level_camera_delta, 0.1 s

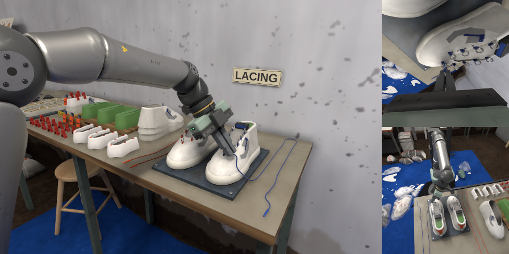R 101 273 538, 54 83 -13, 70 -35 63, 3. Base. Camera 374, 0 36 93, 100 0 0

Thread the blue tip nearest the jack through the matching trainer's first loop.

R497502506509486509497 B500500500
